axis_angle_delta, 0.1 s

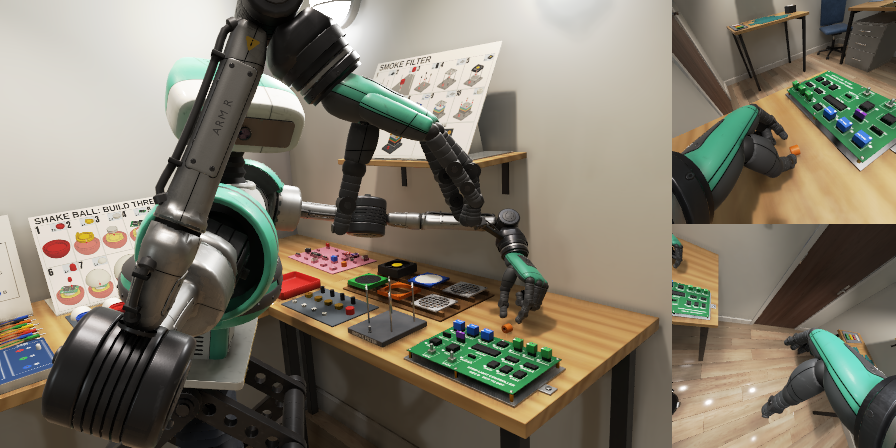R 299 -434 384, 0 -1 -100, 100 0 0, 96, tips 15 -12 123, 21 106 124, 4 106 125, -13 107 122, -28 104 102. L 613 80 37, -41 -24 -88, -40 91 -6, 15, tips 15 -25 125, 15 -68 125, 6 -43 75, -10 -40 66, -22 -39 60. Base. Camera 216 -901 486, 4 98 -21, 99 -6 -9

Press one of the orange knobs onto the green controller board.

right position: 0.0 0.0 0.0
left position: -0.4 -0.1 -0.9; rotation: -0.09 -0.01 1.00 0.1; gripper: 1.5; thumb: 0.0 0.0 0.0; index: 0.0 0.0 0.0; middle: 0.0 0.0 0.0; ring: 0.0 0.0 0.0; little: 0.1 0.0 -0.1
base: 0.0 0.0 0.0
